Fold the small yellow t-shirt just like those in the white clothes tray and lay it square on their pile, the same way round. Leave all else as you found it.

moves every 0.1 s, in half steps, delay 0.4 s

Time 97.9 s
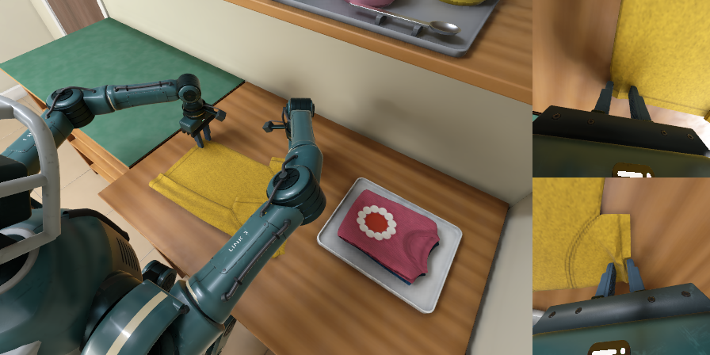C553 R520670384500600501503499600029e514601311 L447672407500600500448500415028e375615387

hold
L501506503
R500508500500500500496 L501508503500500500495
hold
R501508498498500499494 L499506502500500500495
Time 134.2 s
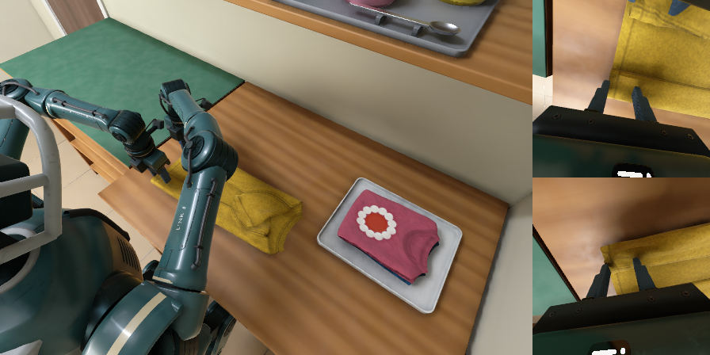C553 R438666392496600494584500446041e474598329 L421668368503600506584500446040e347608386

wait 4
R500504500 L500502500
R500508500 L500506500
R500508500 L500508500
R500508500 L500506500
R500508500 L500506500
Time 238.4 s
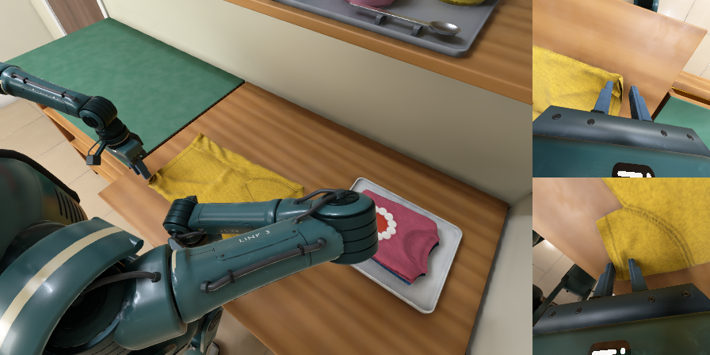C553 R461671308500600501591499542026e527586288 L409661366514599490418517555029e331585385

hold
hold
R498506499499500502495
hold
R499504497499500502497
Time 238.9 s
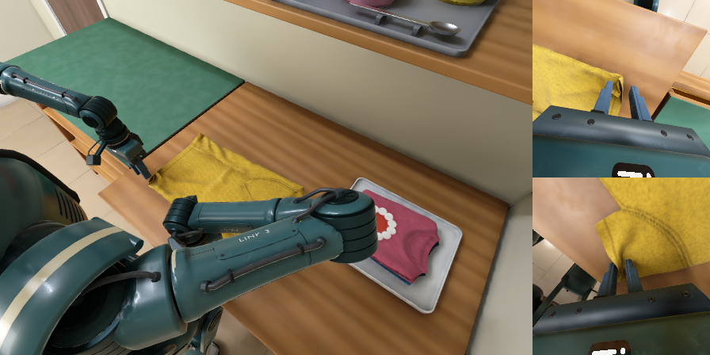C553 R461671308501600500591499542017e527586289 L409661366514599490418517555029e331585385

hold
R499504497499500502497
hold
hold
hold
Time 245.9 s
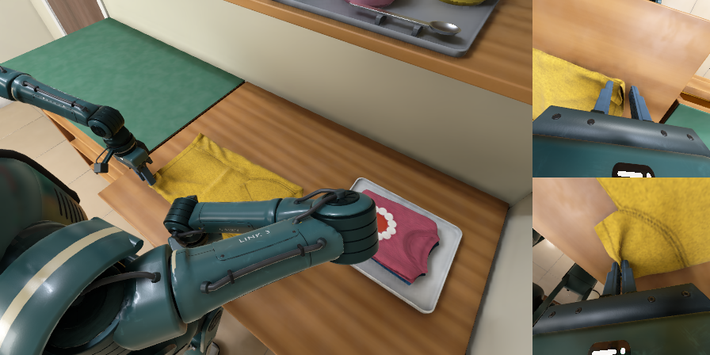C553 R460670308500600500590500543005e527586288 L411669365514598490419517555029e334589385

L500500500500500500494
hold
hold
hold
L502500501500500500493
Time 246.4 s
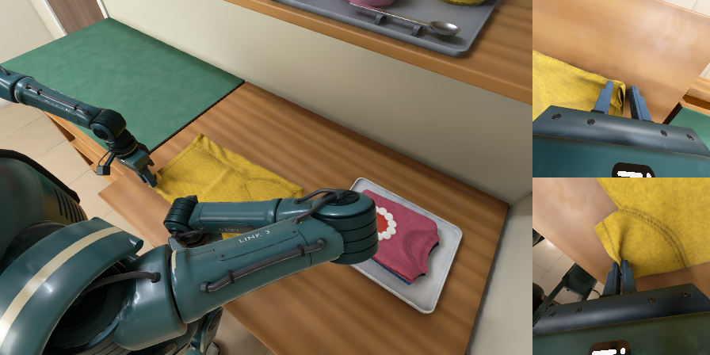C553 R460670308500600500590500543005e527586288 L411670365514599490419517555024e334590385

hold
hold
hold
hold
hold
hold
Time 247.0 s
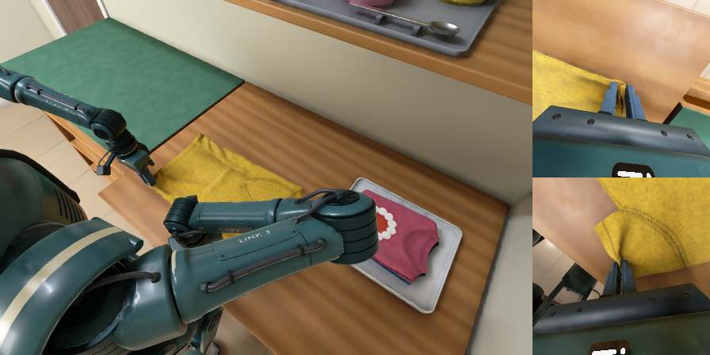C553 R460670308500600500590500543005e527586288 L411670365514599490419517555016e334590385

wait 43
L500500500500500500492
hold
hold
L500500500500500500503
L500500500500500500495
L500500500500500500495
L500500500500500500495
L500500500500500500495
hold
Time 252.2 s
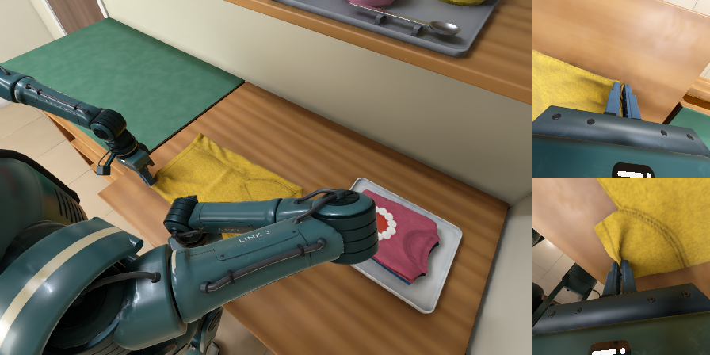C553 R460670308500600500590500543005e527586288 L411670365514598490419517555009e334590385

hold
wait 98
R500498500 L499498502499500495500
R502490501500498500500 L498494503493500489500
R502480504 L497490505489500482500
R504474505500498500500 L497490505487500479500
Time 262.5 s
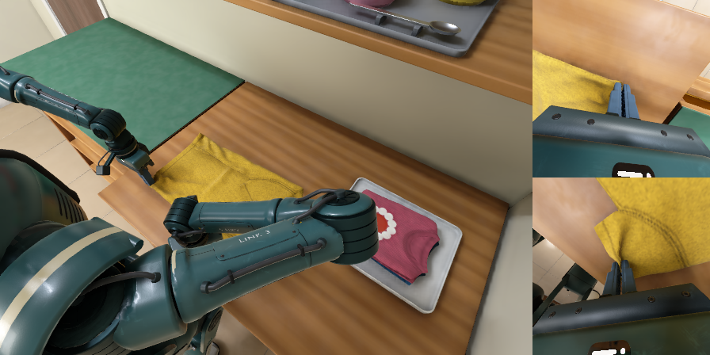C553 R460670308500600500590500543005e527586288 L411670365514598490419517555003e334590385

R504482505500498500500 L498488503485500478500
L498490503486500480500e461502484
L499494502492500486500e478500490
hold
hold
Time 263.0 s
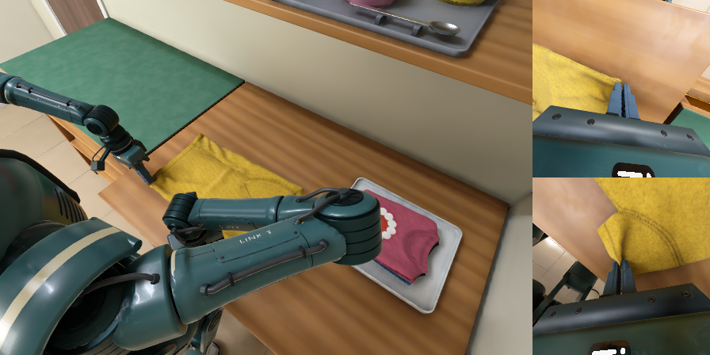C553 R461666309500600500590500544004e528583287 L411668366527594482422533553003e324591382

hold
R501492503498500503500 L500496500493490500500
R503484506496498507500 L499494502486478501500
R505478507496498507500 L499494502483472502500
R505478507496498507500 L501494503483472502500
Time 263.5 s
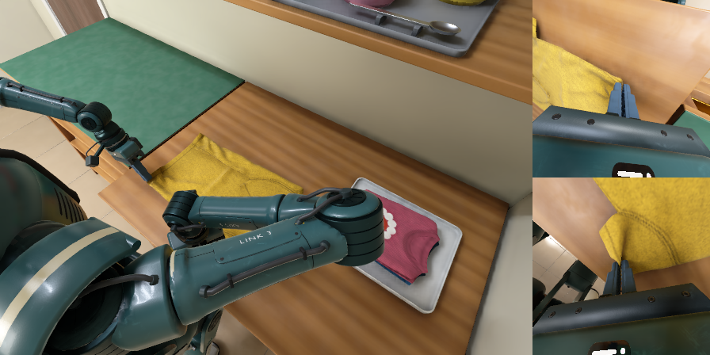C553 R461666309500600500590500544004e528583287 L411667366535591477425542551003e321591381

R507480508496496507500 L501492503483472502500
R507480511496496507500 L502492504483470502500
R507480511496494507500 L502494504483470502500
R509480512496494507500 L502494504482472503500
R510480515496492507500 L504494505482472503500
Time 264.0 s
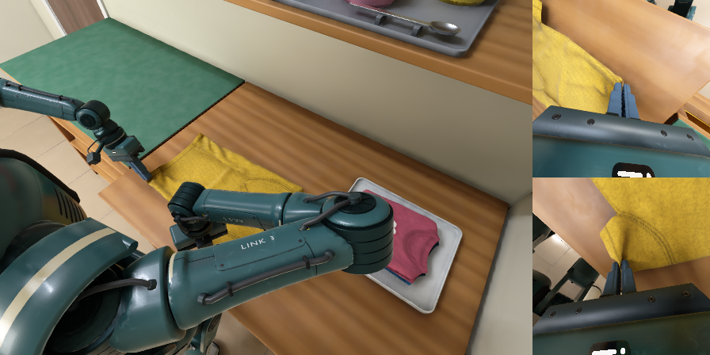C553 R462661310494600497589507545004e530579282 L411665367538588473416546529003e318591379

R512480516496490507500e501482491 L503492506482470503500e498494499
R512480516497490505500 L503494506479470504500
R513482517497490505500 L505494507479472504500
R514482520496488507500 L507494508479472504500
R514482520496486507500 L507494508479470504500
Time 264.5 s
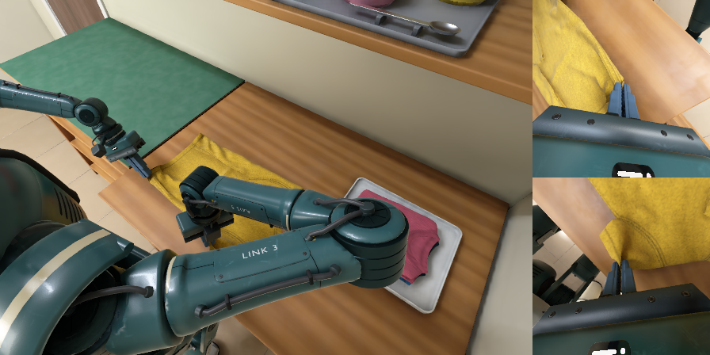C553 R465656314488599493585514551004e530575278 L412663368544585470411545498003e317591378

R516484521495486504500 L505494507478470506500
R517486523495486504500 L506494510478470506500
R517488523494484506500 L507496511478470506500
R517488523494482506500 L507498511478472506500
R518490524495482504500 L507498511477472508500
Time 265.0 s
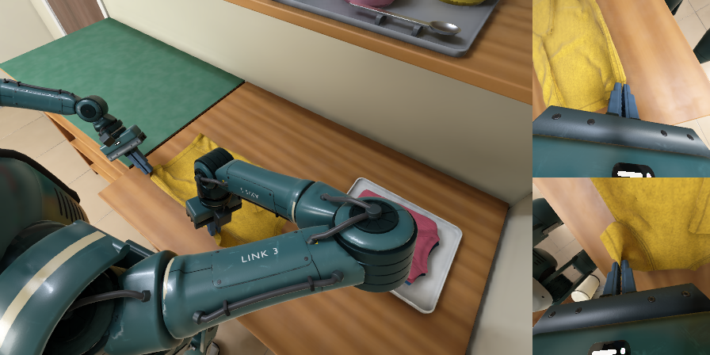C553 R468651319484598488578520559004e530573277 L413662370548581467414537465003e316592378

R519490527495482504500 L507496511476470509500e509496505
R520492525495482504500 L507496511478470510500e512492507
R520494525495482504500 L507498511480472511500
R519496527494480503500 L509498512480472514500
R521498528494480503500 L509500512480470514500
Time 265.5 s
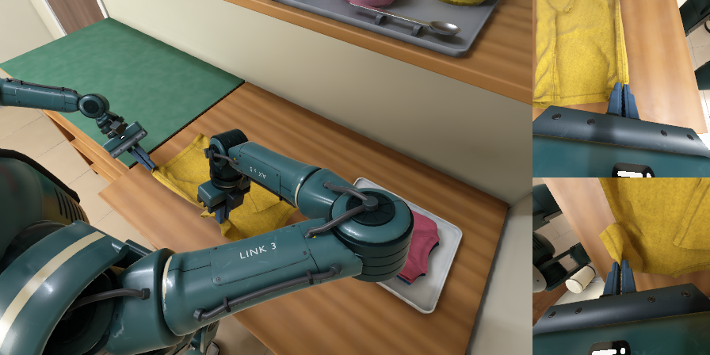C553 R473648325481596481567527569004e529573281 L415661373552577464425521437003e317592378

R521500528495480504500 L509500512480470514500
R519502527495480504500 L506500513479470513500
R519504527494480503500 L509500512480472511500
R519504527495480501500 L509502512481472512500
R520506525495482501500e485498530 L509502512480470514500
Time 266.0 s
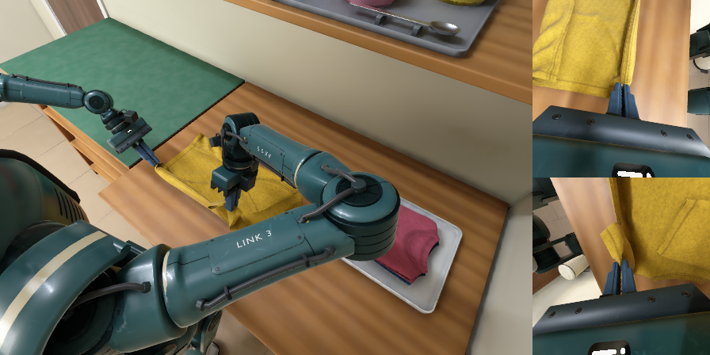C553 R479646332482594472552533578004e528573287 L417660376553577464444499417003e320591380

R520508525495482501500 L507502511479470513500e517492507
R519508527495482501500 L507504511479472513500
R518510524495482501500 L507504511481472512500
R518514522493484500500 L506506510481472512500
R517514523493486500500 L506504510481472512500
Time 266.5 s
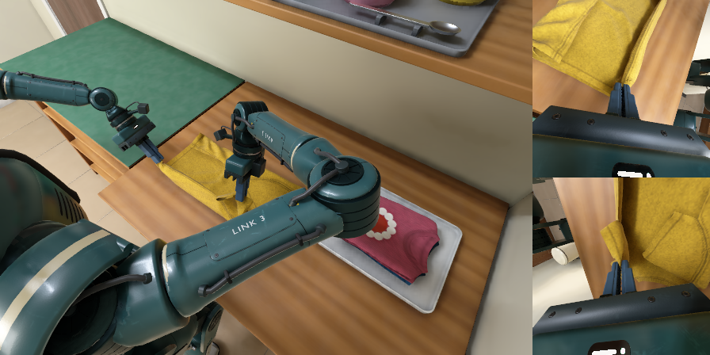C553 R484648339484592464537539584004e524573295 L420661379553577464470477407003e323590382

R515516522495486501500 L507506508480472514500
R516516521495486501500 L507506508481472512500
R514516520495486501500 L505504507481472512500
R513516517493488500500 L505506507480472511500
R513518517496490500500 L505506507481474512500e515494506
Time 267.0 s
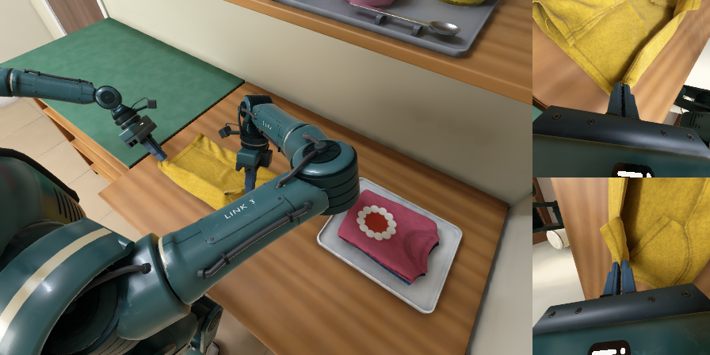C553 R488651346489589457523545586004e519576304 L421662382553577464498458409003e326589383

R512520516496490500500 L504508505481474512500e515492506
R510518515495492501500 L503506506482474511500
R509518512493492500500 L501508505482474511500
R510520510494494499500 L502508504481474512500
R507520511496494500500 L503506502481474512500
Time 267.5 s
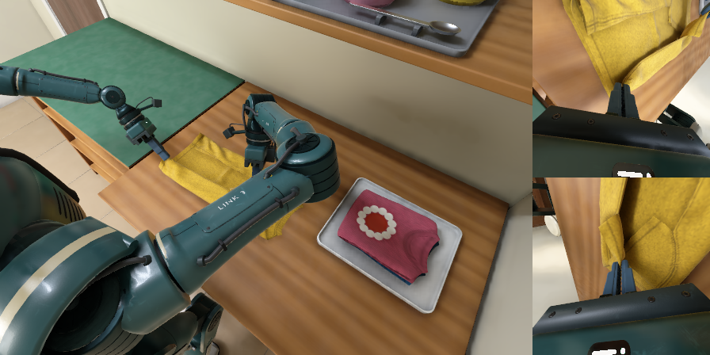C553 R492655351493587451513549586004e515581310 L423663384553577464526445421003e329588384

R507522508496496500500 L501506503482476511500
R507520508496496500500 L501506503485476510500
R505520507496498500500 L501508503484476512500
R503518506496498500500 L500506500485478510500
R502512504 L500504500490486506500
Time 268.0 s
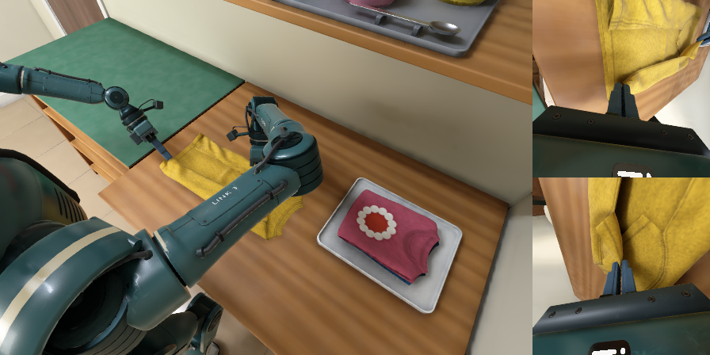C553 R494660354495584446507554584004e510585316 L424665385553577463550437440003e331588384

hold
hold
hold
hold
R502500504502506501500 L499500502
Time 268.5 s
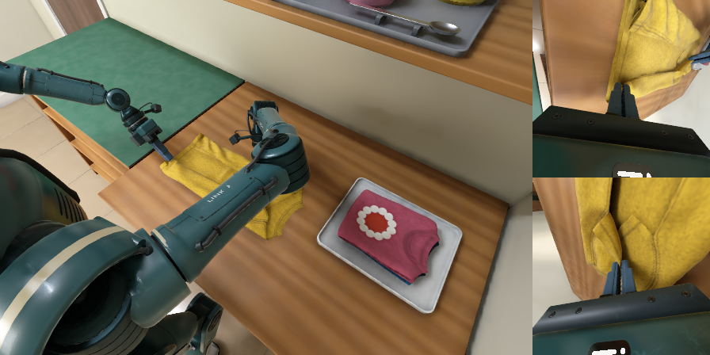C553 R496665355496582443506557582004e506589318 L424667385553577464564436457003e332588385

R505500507504512500500 L500500504
R505502507507516500500 L499500506
R505502507509516501500 L499500506
R505502507507514500500 L499500506
R505502507507514500511 L499500506500500500512e503494502
R502502508508508498500 L497500505502500504500
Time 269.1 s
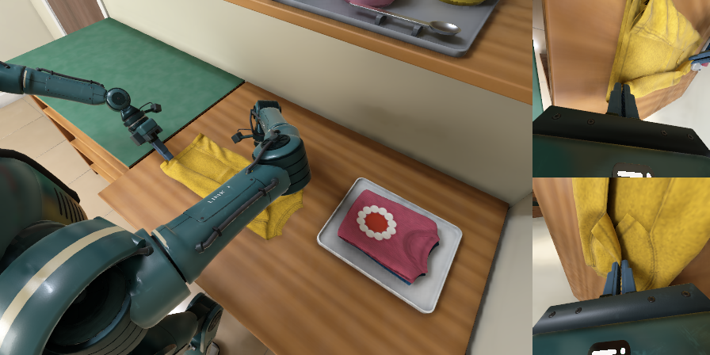C553 R496665357493584446512555583004e507589317 L424667386553577464563436457003e332588385

R501500505510502499514 L495496504503500506514
R499498506510498499500 L495496504503500506500
R500500504508496498503 L495498504505500507503
R500500507508496498500 L494498503505500507500
R501500505510498499503 L494496503506500506503
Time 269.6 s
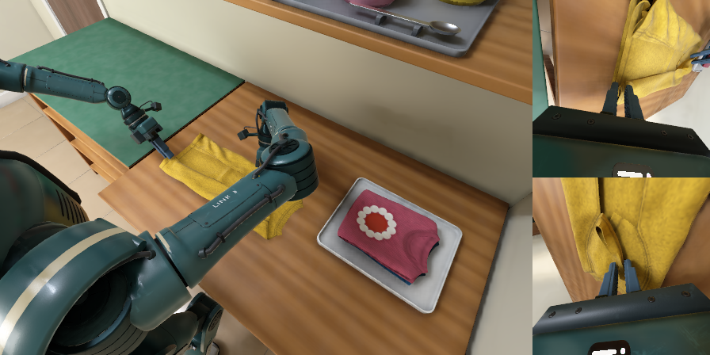C553 R497665359489588453520548586018e511588315 L423666387551578465565438456018e333586385

R500500507510498499500 L494496503504500505500
R500500507508498498500 L494498506505500507500
R500500512508496498500 L493500505503500506500
R501500514505496499500 L490498506503500506500
R500500516504496500500 L487498506504500505500
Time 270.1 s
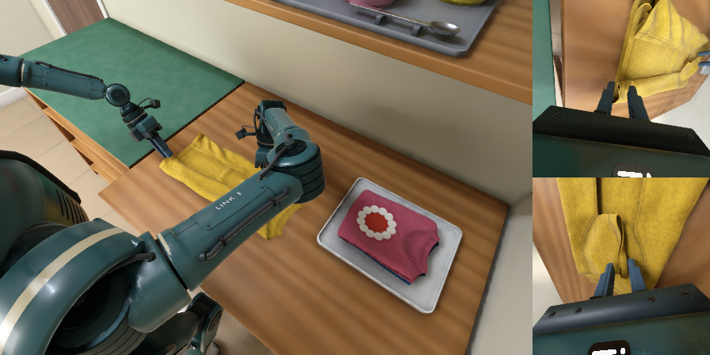C553 R497665360491592461518540590024e513586312 L421666388547583469568444453024e333582385

R500500516504496500500 L489500507504500505500
R500500516505496499500 L489500507502500504500
R501500519505494499500 L489498507501500505500
R501498519504494500500 L486500508503500506500
R500498516504494500500 L489498507504500505503
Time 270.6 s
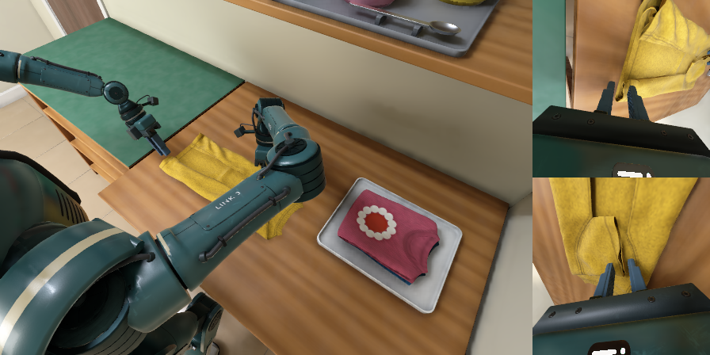C553 R497665364493594466516535592024e512586313 L419665390542586472571449452024e334580385

R494490515507492500500 L490494501505500507500
R488478516510488499503 L491488499510500510500
R487472515510484499500 L492486498512500511500e503476499
R487472515509484501500 L493486496512498511503e503480499
R485474514509484501500 L492486498509498512500e503482499
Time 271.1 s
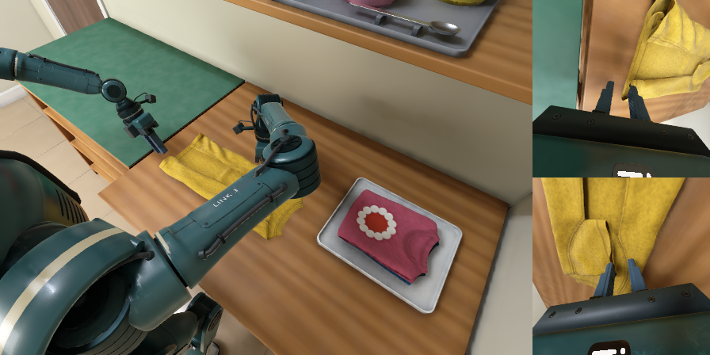C553 R497664368496595470510530595024e511586315 L416665392538589474574454450027e333577385

R483476513509484501500 L495486497510498510500e507484500
R480474514509484501500 L498486492511498509500e505482499
R473476515509484501503 L498488487511500509503e501486498
R469476517509482501500 L501490487509500508500e503488499
R469476517508482502500 L501490487509498508500e509492501
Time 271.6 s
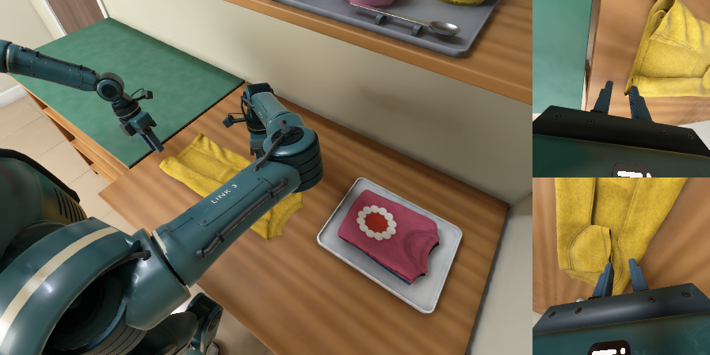C553 R493657372500598478496522598027e511580314 L414661391529595485578468447030e334571385

R469476517508482502500 L501490487509498508500e509492501
R470476515508484502500 L501490487510500506503e509494501
R469476517508484502500 L502492485510500506500e509494501
R472478516506484501500 L502492485509498508500e511496501
R483486509504490500500
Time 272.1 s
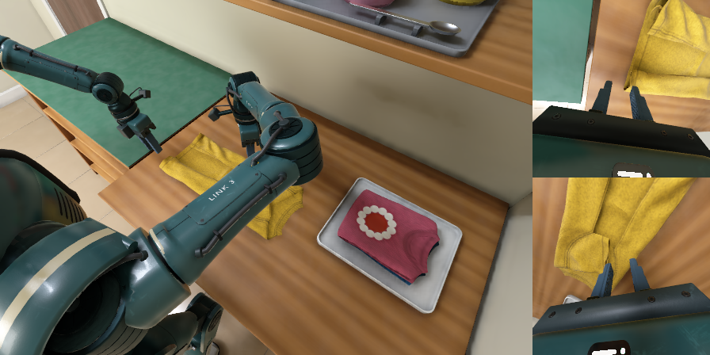C553 R486651376502599486480514597030e510577315 L414658388522597494581479445033e335568385

hold
R500500500 L500500500
hold
R497500501
R493500505500510500500
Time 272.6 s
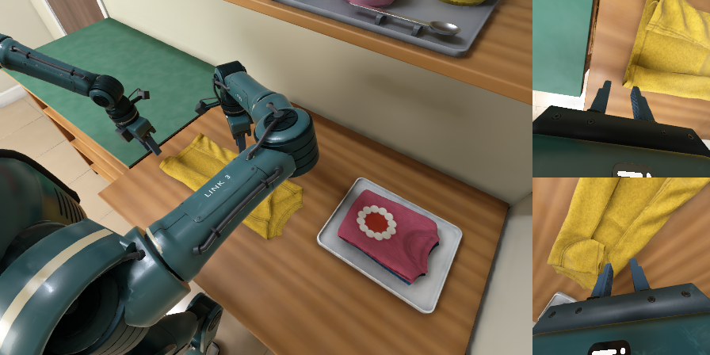C553 R480646379502600492470509595030e508574317 L414656385517598501582486444036e337567385

R490498510502520501500
R488498514503526499500 L500498500502500501500
R488496514503528499503 L501498498
R486496513503530499500 L501498498501502503500
R485496514503530499500 L501498498
R484498516503530499500 L503498499
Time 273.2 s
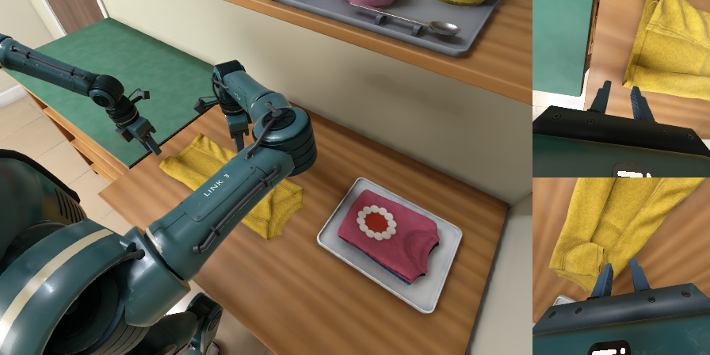C553 R479646381501600492479508598030e507574318 L414656385517598501582486445036e337567385

R484498516503532499500e484492512 L503498499499500502500
R482498515503532499500 L503496499
R484496516503532499500 L504496498501500503500
R481496517503534499500 L504496498
R481496517503534499500 L504496498501500503500
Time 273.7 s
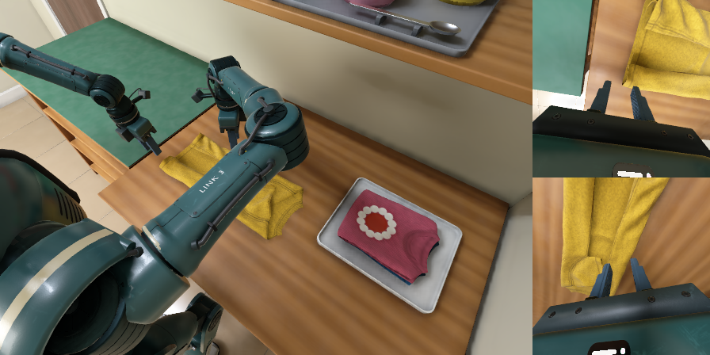C553 R475645385500600494507506600033e504574321 L414656385516599501582487444036e339567385

R481498517503536499500 L504496498
R481498517504536500500 L504496498501500503500
R481498517504536500500 L504496498
R479498516503536499500 L504496498501500503500
R479500516503536499500 L503496499501500503500
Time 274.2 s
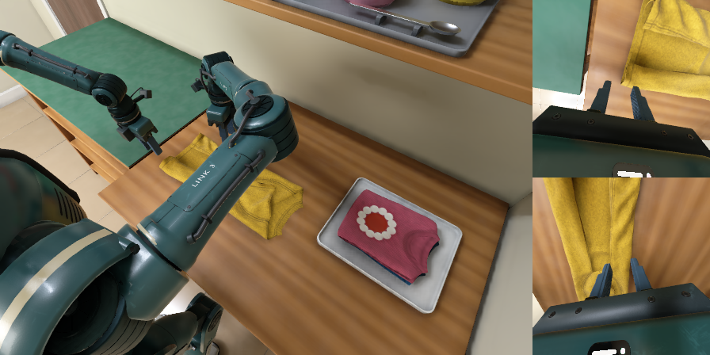C553 R470644389500600496537504593033e499573324 L415655384514599501582489444036e340566385

R479500516504538498500 L504496498500502504500
R479500516503538499500 L505496499
R479500516503538499500 L505496499501500503500
R479502516502538501500 L504496498501500503500
R479502516502538501500 L505496496501500503500
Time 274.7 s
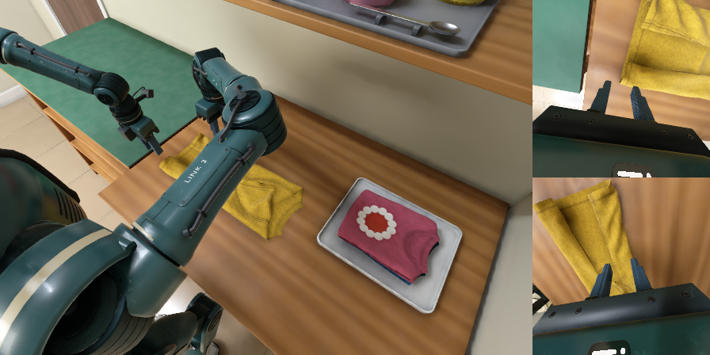C553 R465644394499600499566501575033e495573327 L416654384511599502582492444036e343565385

R479502516502538501500 L504496498501500503500
R478504515501538498500 L504496498501500503500
R479504513501536498500 L504494498501500503500
R479504513502536501500 L504494498500500504500
R479504513502536501500 L504496498
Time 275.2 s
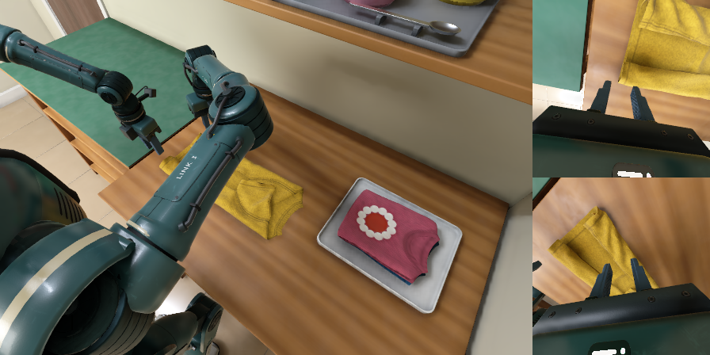C553 R459644398499600501588500547033e489574330 L417652383509600502582494443036e345564385

R479504513502536501503 L504498498
R479504513501536498500 L503496499501502503500
R479506513501536498500 L503496499
R478506510502534501500 L504496498501500503500
R480506511502532501500 L504498498
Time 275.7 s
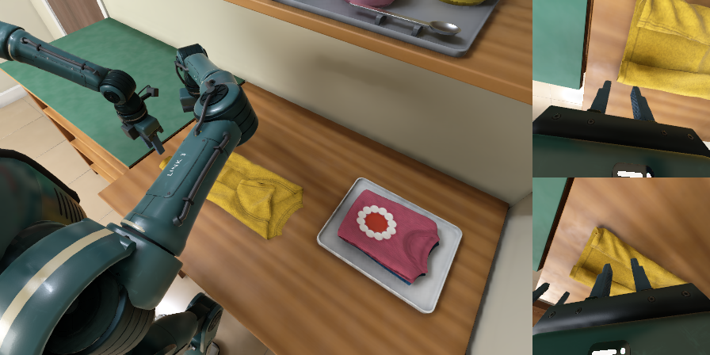C553 R453645402500600501599500514033e482575333 L418651382506600503582497443036e347563385

R481504512502532501500 L504496498499500502500
R480504511500532500500
R482504511501532498500 L503498499501500503500
R481506510503530499500 L503498499
R483506509502528501500
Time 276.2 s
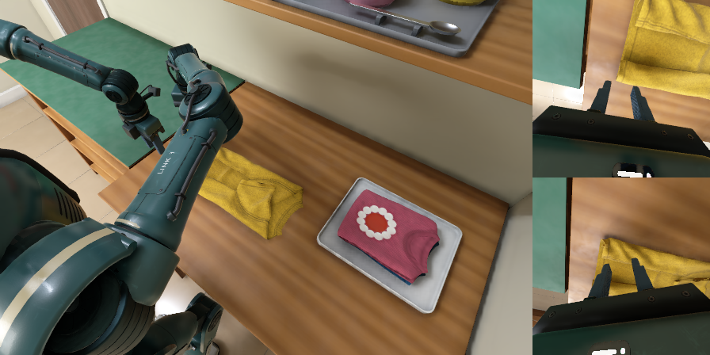C553 R448647405500600502598500482036e475577336 L419650382504600503582499443036e349562385

R483506509500528500500 L500498500
R483504509500528500500 L500498500
R484504507502524501500
R491502504502514501500 L501500498
R496502502500506500500
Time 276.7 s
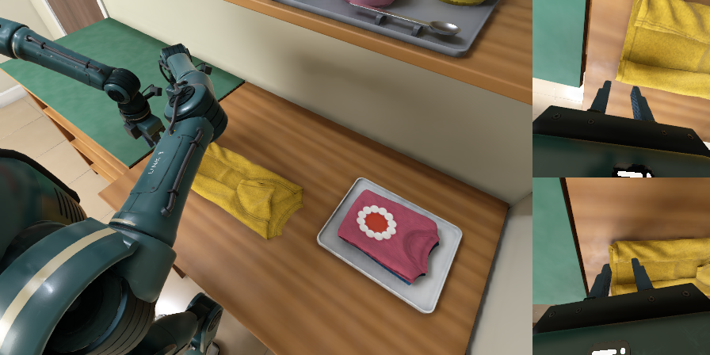C553 R443648408501600503589500455036e468579337 L420650382502600503582500442036e350562385

R500500500
R500500500
hold
R500510500e497504501 L500510500e505506499
R500526500e497520501 L500526500e505522499
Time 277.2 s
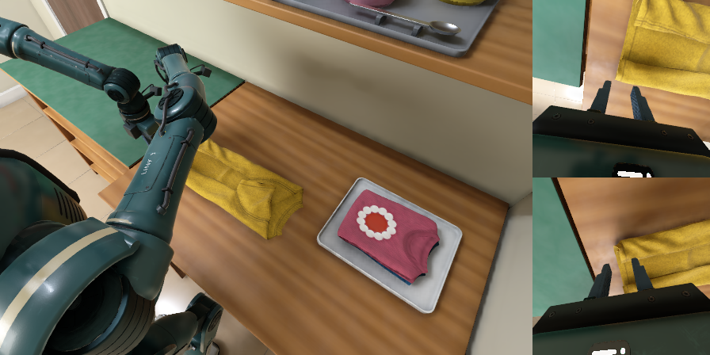C553 R440649409501600503582501442036e465580338 L420650381502600503582500443036e350562385

R500542500e498538499 L500542500e504540500
R500550500e500546500 L499552502e503548502
R500548500e500544500 L499548502e503544502
R500536500e500536500 L500536500e502536501
R500528500e500530500 L500528500e501530498
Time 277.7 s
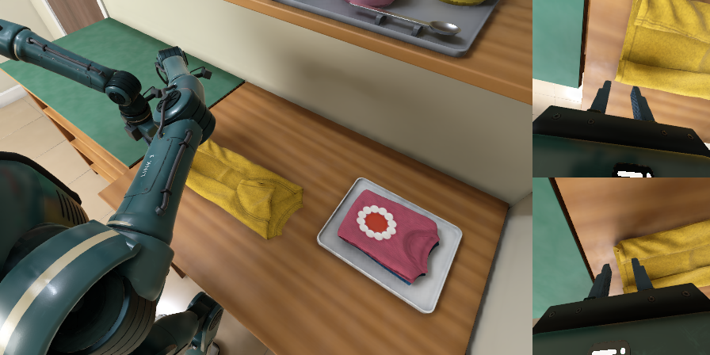C553 R441652409501600503582500443036e465585338 L420653381502600503582500442036e351566385

R500532500e500532500 L500530500e501534498
R500530500e500532500 L500528500e499534497
Re500520500 Le498522499
L500502500
hold
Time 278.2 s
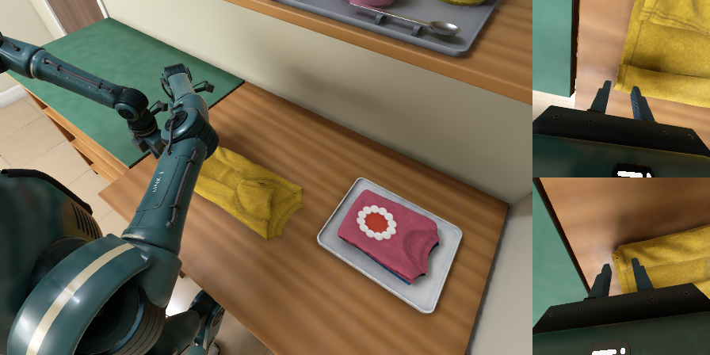C553 R441663409501600503582500443036e465595338 L420664382502600503582500443036e351576385

hold
hold
R500504500499500497500 L500504500498502499500
R498508499498500496500 L500508500497502498500
R497512501494500494500 L499512502495500497500
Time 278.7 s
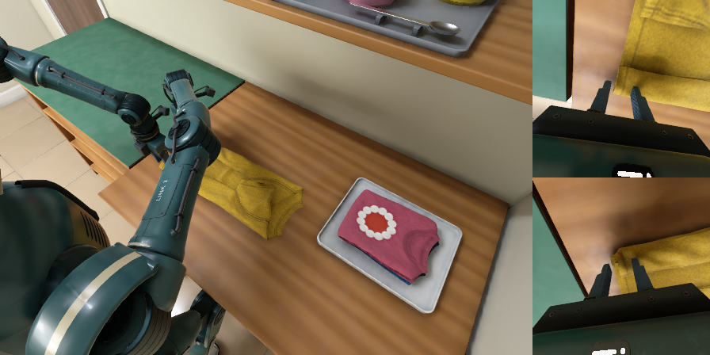C553 R441666409501600503582500443036e465597338 L420667382502600503582500442036e351579385

R500512500494500494500 L500512500493500496500
R498512499494500494500 L500510500494500494500
R498508499496500495500 L500508500496500495500
R497506498498500496497 L500506500
R500502500
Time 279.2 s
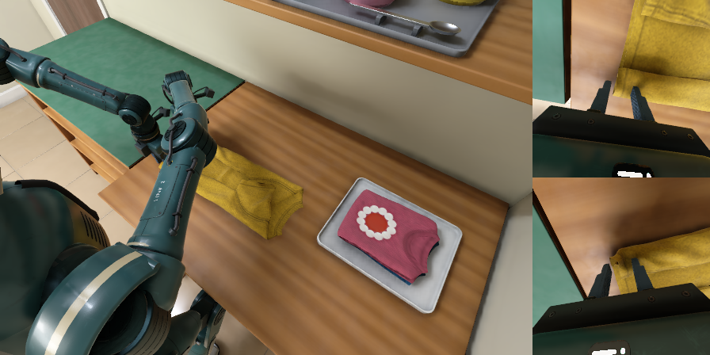C553 R440668409504600500582496443036e459600338 L420669382504600500581497442036e349581385

hold
hold
hold
hold
R500502500500500500503 L500502500
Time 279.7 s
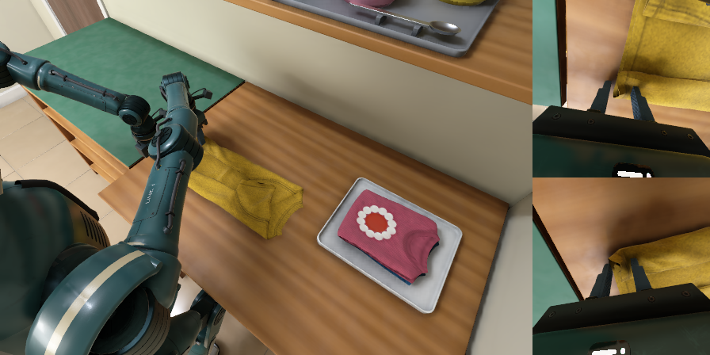C553 R440669409507600497582492443033e455602338 L420670382506600497581493442036e348583386

R500504500 L500504500
R500506500 L500506500
R502508501500500500497 L500506500
R502508501 L500508500
R500508500
R500508500500500500496 L500506500499500502495
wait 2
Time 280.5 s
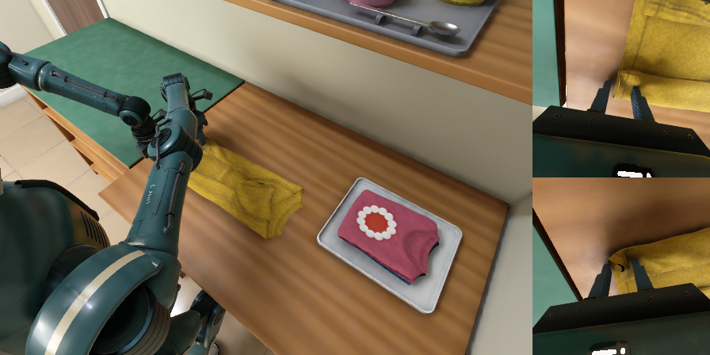C553 R440670409507600497582492443034e454603338 L420671382506600498581493442036e349583386

hold
R499506502501500503494 L499508502500500500492
hold
R497508501
R497508501500500500500 L496506502
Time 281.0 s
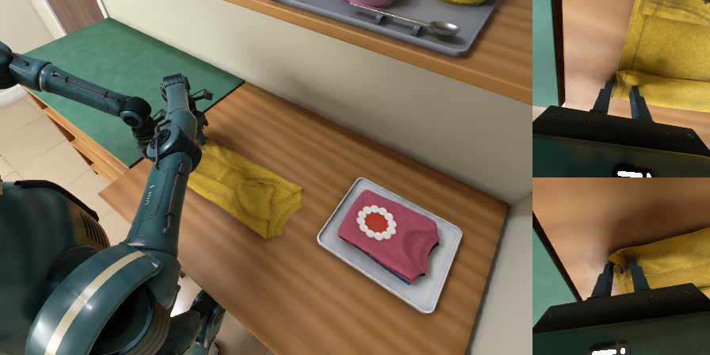C553 R440670409508600497582492443030e454603338 L420671381506600497581493442031e349583386

R497508501500500500495 L496506502501500503496
hold
hold
L497508501
R497506501499500502494 L497508501500500500493
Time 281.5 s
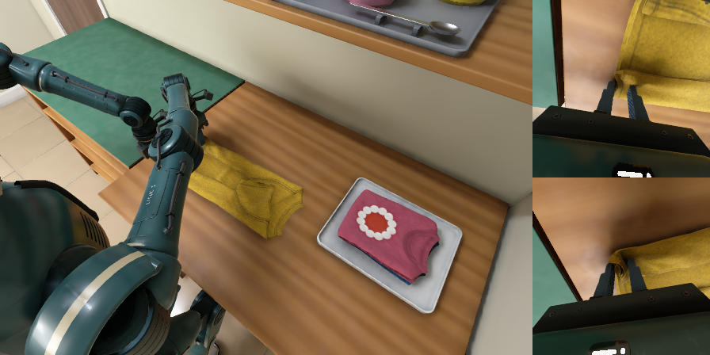C553 R440670408508600498581492442020e455603338 L420671381507600497581493442021e349583386

R497508501
L496508502
hold
R497508501502498501493 L497508501499498502493
R497508501502498501493 L497508501499498502493
